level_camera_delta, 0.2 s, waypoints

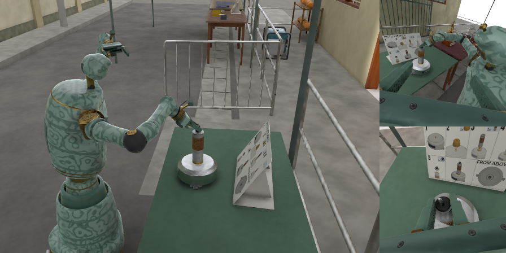R 46 763 1463, 72 66 21, 28 0 -96, 27. L -413 515 1884, 50 24 -83, -86 2 -51, 110. Base. Camera 1048, 0 46 89, 100 0 0

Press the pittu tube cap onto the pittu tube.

R500509501500500500473 B500500500
